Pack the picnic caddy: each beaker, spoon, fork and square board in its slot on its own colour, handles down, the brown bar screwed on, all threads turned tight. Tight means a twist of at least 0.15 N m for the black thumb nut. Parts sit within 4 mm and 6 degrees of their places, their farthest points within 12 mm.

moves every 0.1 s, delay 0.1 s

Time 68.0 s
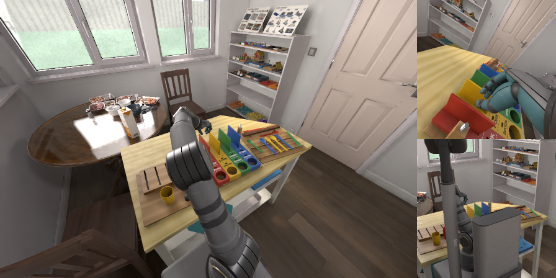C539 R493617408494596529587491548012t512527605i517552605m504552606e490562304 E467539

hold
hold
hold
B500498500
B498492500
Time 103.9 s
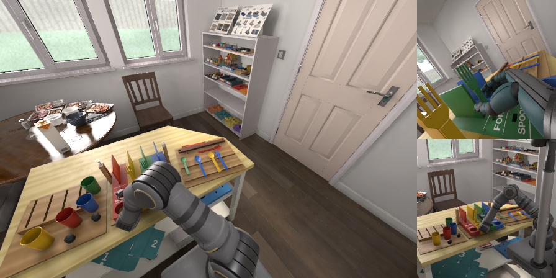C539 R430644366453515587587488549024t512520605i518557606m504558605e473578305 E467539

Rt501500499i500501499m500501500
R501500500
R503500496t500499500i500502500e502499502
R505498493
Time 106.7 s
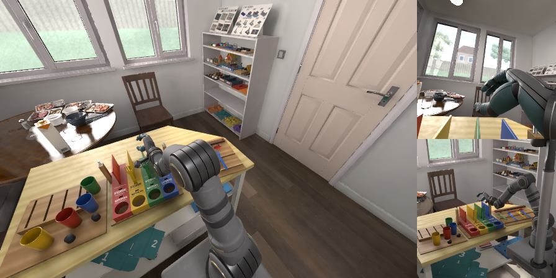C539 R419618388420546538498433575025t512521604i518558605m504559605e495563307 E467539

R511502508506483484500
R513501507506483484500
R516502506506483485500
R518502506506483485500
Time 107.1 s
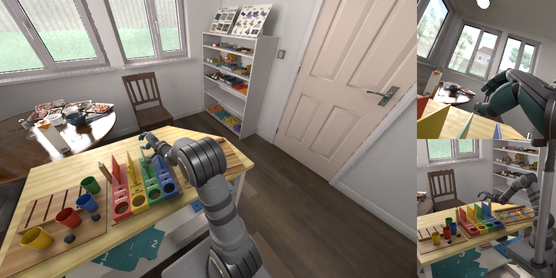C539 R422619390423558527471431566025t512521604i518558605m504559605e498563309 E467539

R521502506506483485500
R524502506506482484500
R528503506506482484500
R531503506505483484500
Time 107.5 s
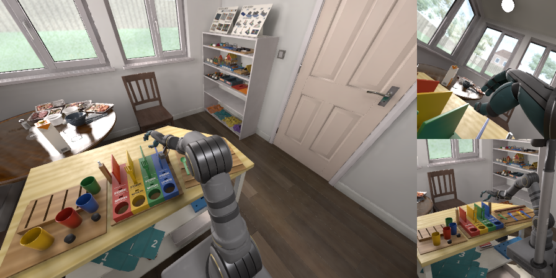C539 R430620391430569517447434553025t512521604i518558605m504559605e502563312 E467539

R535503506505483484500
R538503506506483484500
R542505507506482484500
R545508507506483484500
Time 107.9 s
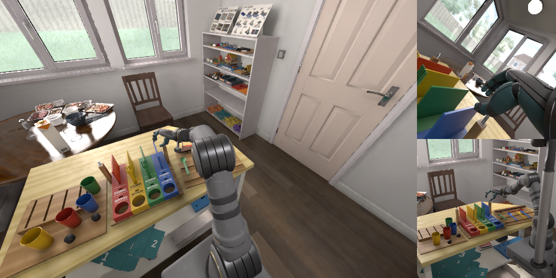C539 R444622394443582509425444534025t512521604i518558605m504559605e505564315 E467539

R549513507505483484500
R552518507505483485500
R556521508506483485500
R558523509506483485500
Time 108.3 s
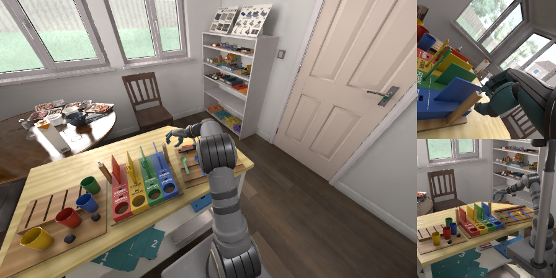C539 R461627396457590504411457514025t512521604i518558605m504559605e507567321 E467539

R560522508506483485500
R562522508505484485500
R563521508505484485500
R564521508505485486500
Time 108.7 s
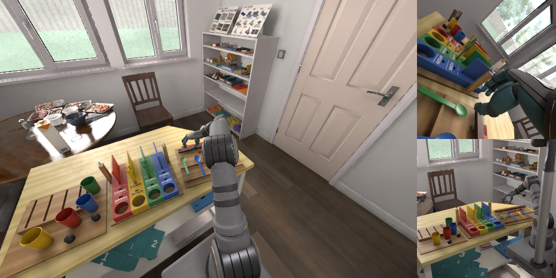C539 R482635399473596504404473494025t512521604i518558605m504559605e511573328 E467539

R564520507505485487500
R565520507505486487500
R564519506505486487500
R562518506504487488500
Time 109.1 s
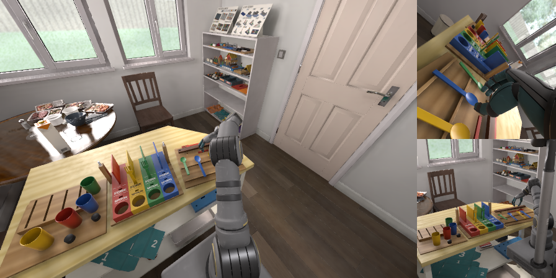C539 R504642401486599507404488476025t512521604i518558605m504559605e516580334 E467539

R552515504503489490500
R540511503503492492500
R524507502502495495500
R512503501
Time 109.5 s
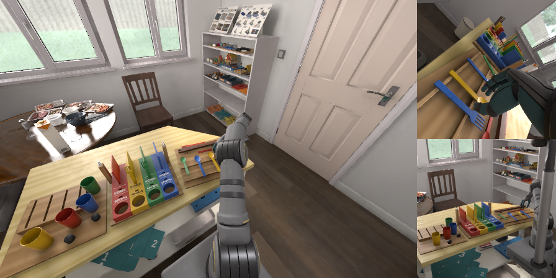C539 R519646402495599509406498466025t512521604i518558605m504559605e520585337 E467539

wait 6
R499500500
hold
hold
hold
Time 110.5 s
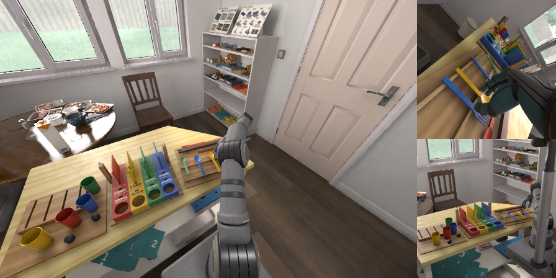C539 R521647403496599509406500465025t512521604i518558605m504559605e521586338 E467539

R500499499501500500500
R500499499503502501500
R500499499507504502500
R500499499511508504500
R500498498515510506500
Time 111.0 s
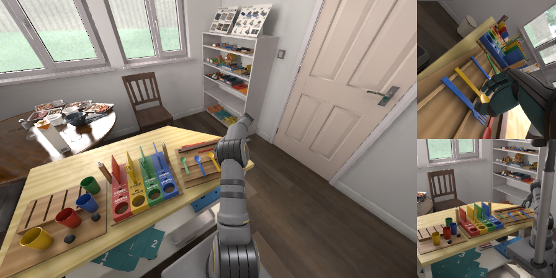C539 R521647402495599513406500466025t512521604i518558605m504559605e521584337 E467539

R500498498517513508500
R500498498518514508500
R500498498518514508500
R500498498517515509500
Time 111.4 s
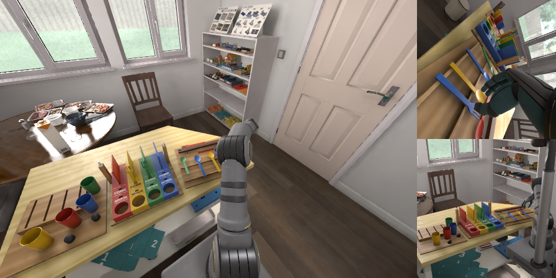C539 R521646403490593534402496481025t512521604i518558605m504559605e520572328 E467539

R500499498517515509500
R500499498516516510500
R500499498515516510500
R499499498514516511500
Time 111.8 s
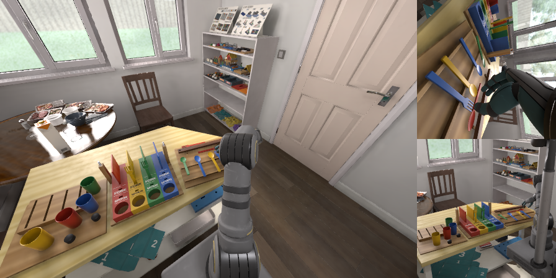C539 R520645403488583554401487497025t512521604i518558605m504559605e522567321 E467539

R500499499514516511500
R500499499513516512500
R500499499513517512500
R499499499512517513500
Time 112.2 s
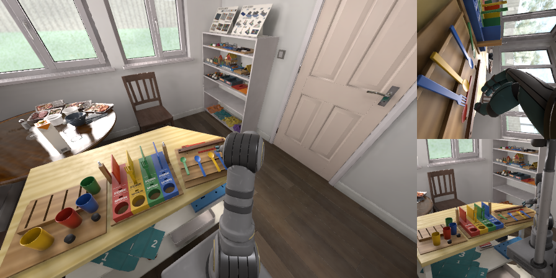C539 R520645403489572568404473513025t512521604i518558605m504559605e523564318 E467539

R499499499511518513500
R499498500510518513500
R499498500509518514500
R499498500508518514500
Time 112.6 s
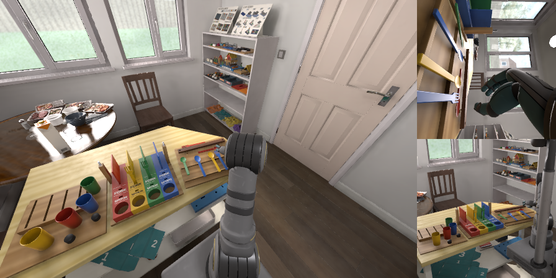C539 R520644403493563578412459526025t512521604i518558605m504559605e524564317 E467539

R499499500507518515500
R499498500507518515500
R498499500506518515500
R498499501505518515500
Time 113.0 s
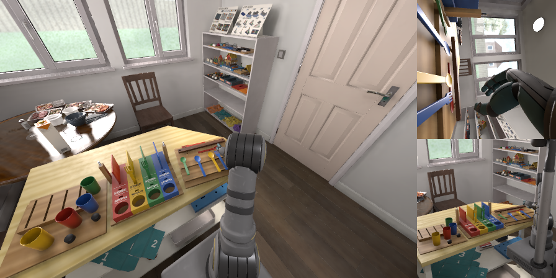C539 R520643403500555584428442538025t512521604i518558605m504559605e523564318 E467539

R498499501503518516500
R499499501503518516500
R499500501501518516500
R499500501501518516500
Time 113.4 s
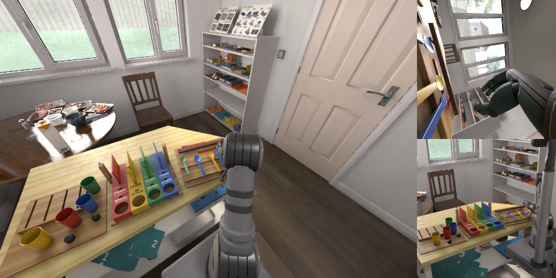C539 R520643403509552585452427549025t512521604i518558605m504559605e521565320 E467539

R498501501499518516500
R499501501499518516500
R499501501497518516500
R499501501496518516500
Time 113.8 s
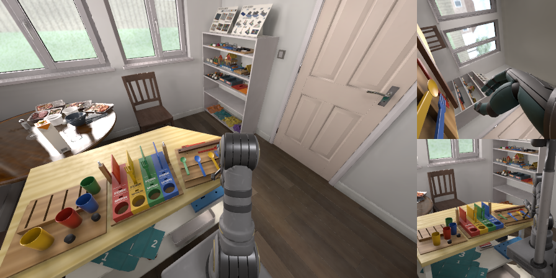C539 R520643403517555582478421557025t512521604i518558605m504559605e519565320 E467539

R498501502495518516500
R499501502495518516500
R499501502494518515500
R499500502493517515500
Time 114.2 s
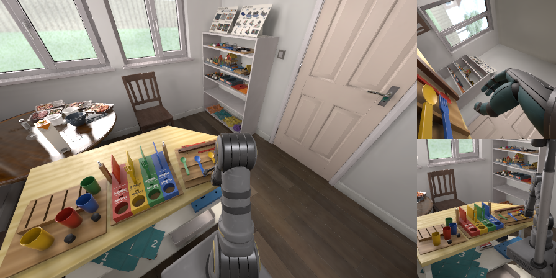C539 R520644403522562576502422563025t512521604i518558605m504559605e517564318 E467539

R499500502492517514500
R499500502491517514500
R500500502490518514500
R500500502489517514500
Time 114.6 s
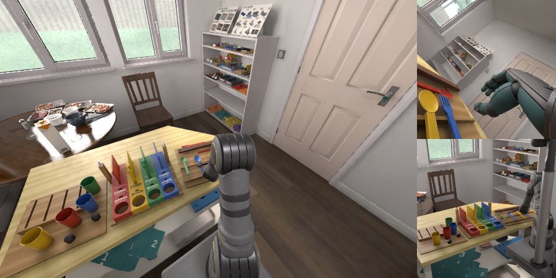C539 R519644404525573563530432567025t512521604i518558605m504559605e515562315 E467539

R500501502488517513500
R499501503488517513500
R499501503487517512500
R500501503487517512500
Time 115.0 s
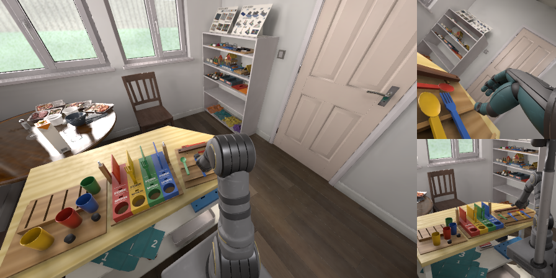C539 R519645404524585548553447566025t512521604i518558605m504559605e514561313 E467539

R500501503486517511500
R500501502486517511500
R500501503485517511500e506507511
R501501502485517511500
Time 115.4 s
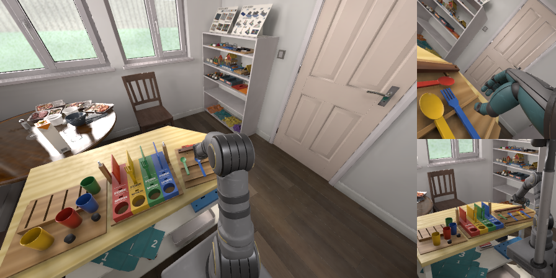C539 R519645404521593532570463562025t512521604i518558605m504559605e514562315 E467539

R501501503485517510500
R500501502484516509500
R500502503484516509500
R501502503484515509500
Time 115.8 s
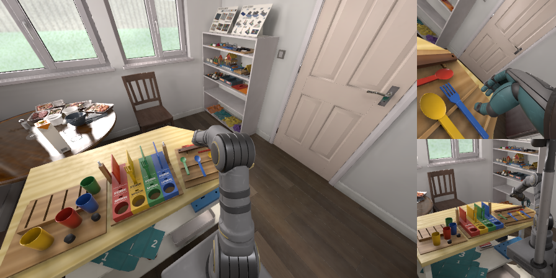C539 R519646404513599509585485550025t512521604i518558605m504559605e516566321 E467539

R500502503487513507500
R500501502490510505500
R500500501494507503500
R501500500
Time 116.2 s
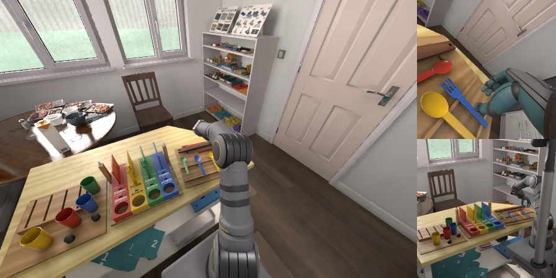C539 R519647405505600493593498538025t512521604i518558605m504559605e517571327 E467539

hold
R500500500499500500500
hold
hold
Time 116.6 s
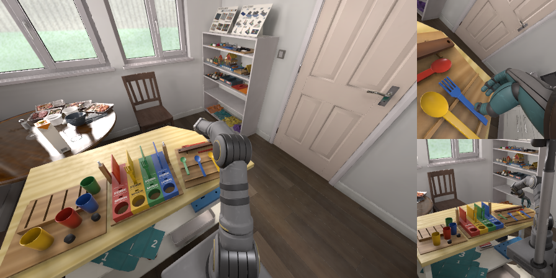C539 R519647405504600491593500536025t512521604i518558605m504559605e517572327 E467539

hold
R501505500
R501513500
R501524500
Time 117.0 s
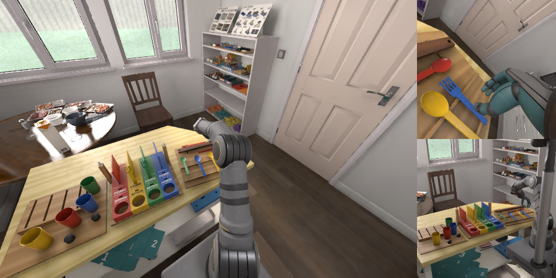C539 R519647405504599490593500536025t512521604i518558605m504559605e517572328 E467539

R501531500
R501532500
R501528500
R501520500
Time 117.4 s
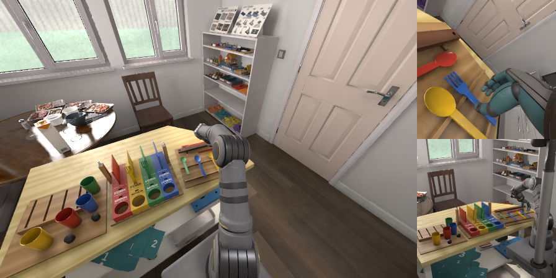C539 R519656405504599490593500536025t512521604i518558605m504559605e517575330 E467539

R500512500
R500506500
hold
hold
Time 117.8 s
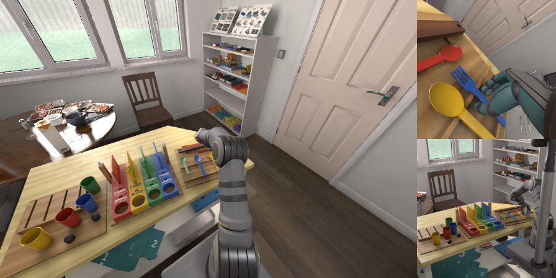C539 R520662405504599490593500536025t512521604i518558605m504559605e517577332 E467539

hold
Rt501506500i500497500m500496500
Rt500505501m500496501
Rt501505501
Rt501506500i500497500m500496500
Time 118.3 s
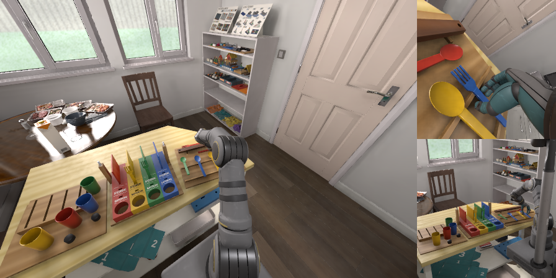C539 R520662405504599490593500536020t513524604i518556605m504556605e517577332 E467539

Ri500497500m500495499
Ri500497500
Ri500497500
Rt500502500i500497500m500497500
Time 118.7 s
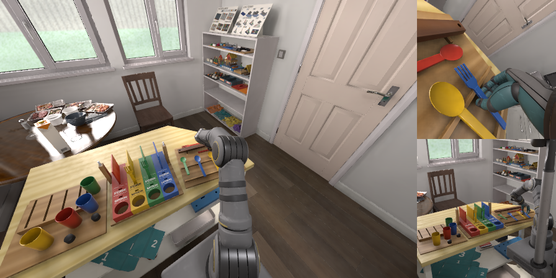C539 R520662405504599490593500536011t514528605i518553605m504552605e517577332 E467539

Rt499504499i500497500m500496499
Rt499506498i501497500m499495499
Ri501497500
Rt499506498m500495498
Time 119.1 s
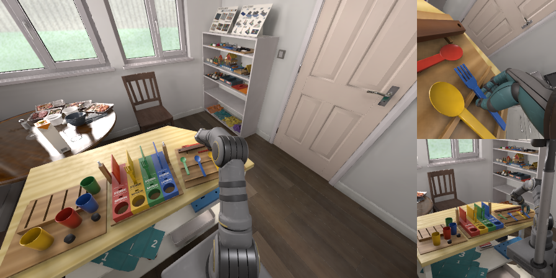C539 R520662405504599490593500536010t513528605i518552606m503550606e517577332 E467539

Rt499508498i500496500
hold
hold
R500499500
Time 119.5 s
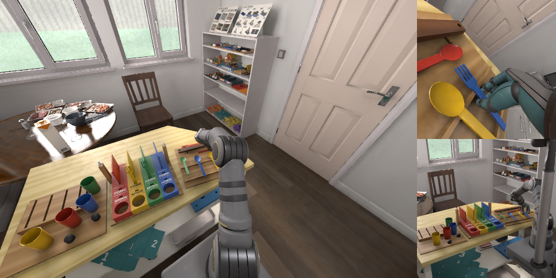C539 R520662405504599490593500536009t513528605i519551607m503550606e517577332 E467539

R500496500
R500492500
R498486501501500500500
R494479501503500501500
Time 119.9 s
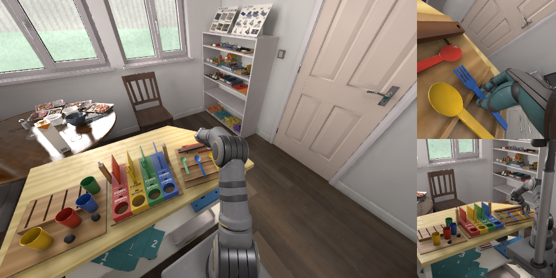C539 R520660404504599490593500536009t513528605i519551607m503550606e517577332 E467539

R485474502507500503500
R474473502512499505500
R465474503516499507500
R458475502519499509500
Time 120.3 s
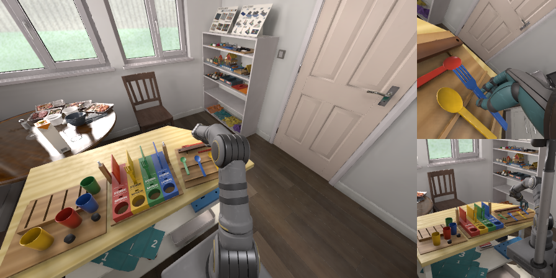C539 R514652405500600500593500537009t513528605i519551607m503550606e516573328 E467539

R455475500520499510500
R453476498521499510500
R453476496521498509500
R452477494521498509500
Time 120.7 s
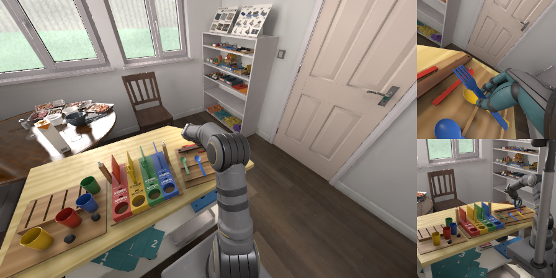C539 R496643406488596526592502538009t513528605i519551607m503550606e513565319 E467539

R453477491521498510500
R453477489521499510500
R455477486521499510500
R456477483521499510500
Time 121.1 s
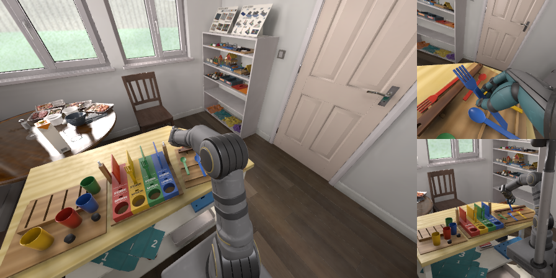C539 R482636404478586545592502540009t513528605i519551607m503550606e510562313 E467539

R458478480521498510500
R459478477521498510500
R462478475520499509500
R464478473520499509500
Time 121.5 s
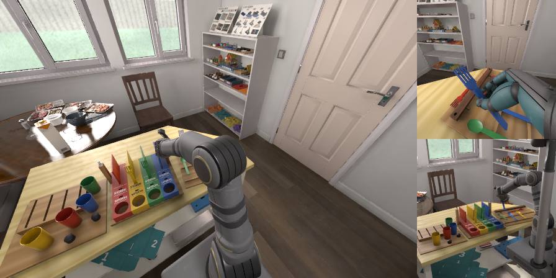C539 R466627396467567566590502543009t513528605i519551607m503550606e507558305 E467539

R467479472521499510500
R469478471521499510500
R472479470521499510500
R475478470521499510500
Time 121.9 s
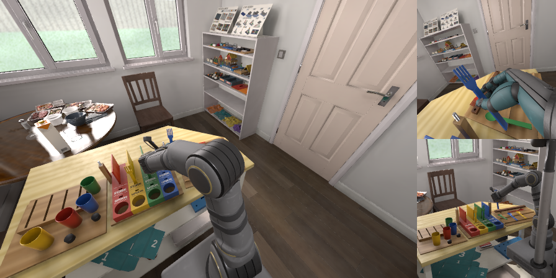C539 R456620388461549578590502544009t513528605i519551607m503550606e505557301 E467539

R477479471521498510500
R479479471521498509500
R482481475519499508500
R487485480515499507500
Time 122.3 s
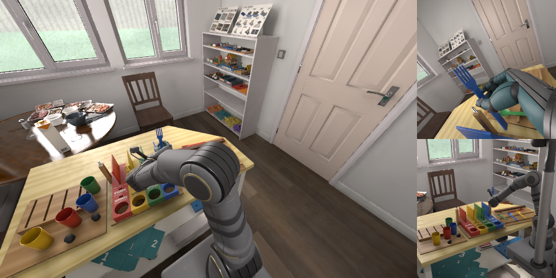C539 R448612378455524586589501546009t513528605i519551607m503550606e503557298 E467539

R492490487510500505500
R496494493506500503500
hold
hold
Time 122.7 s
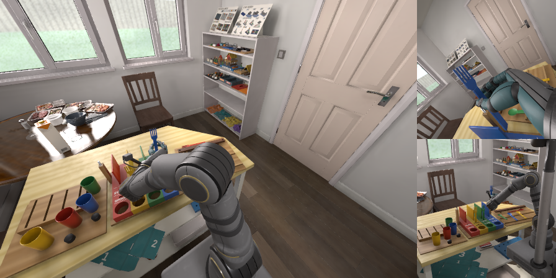C539 R445608374454511588589500546009t513528605i519551607m503550606e501557298 E467539

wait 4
R501500501
hold
hold
R501507501501500499500
R500515501502500498500
R500530501504500497500
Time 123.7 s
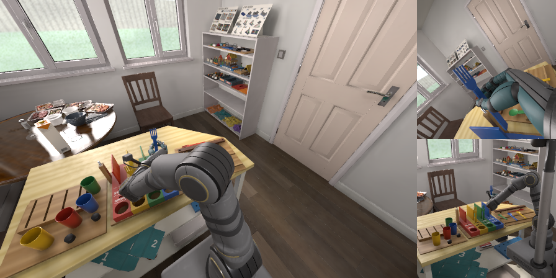C539 R445608374454510588589500546009t513528605i519551607m503550606e501557298 E467539

R499543501506500496500
R500552501507500496500
R500555500506500497500
R500547500
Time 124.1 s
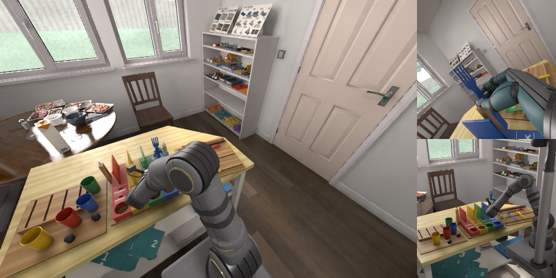C539 R445620374454507589588493546009t513528605i519551607m503550606e493563306 E467539

R500537500
R501524501
R501515501
R501508500
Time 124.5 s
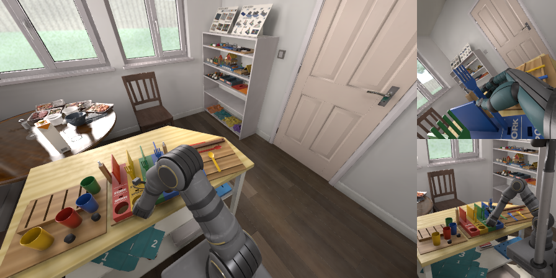C539 R445635374454504589588491546009t513528605i519551607m503550606e485573314 E467539

R500505500
hold
hold
hold
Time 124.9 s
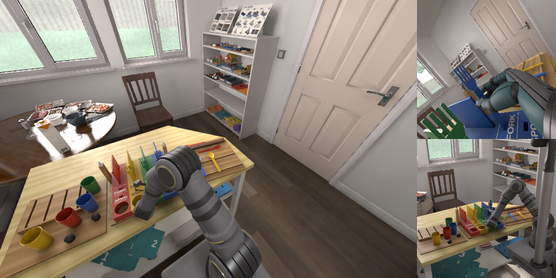C539 R445637374454505589588491546009t513528605i519551607m503550606e484573314 E467539

R501502501
R501504501
R501509501
R501512500
R500515500e495512509
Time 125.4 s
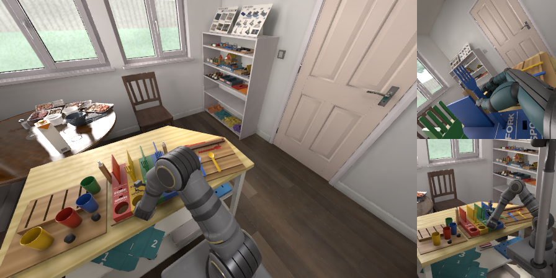C539 R445638374454505589588491546009t513528605i519551607m503550606e483574315 E467539

R500515500
R500513501
R501509501
hold
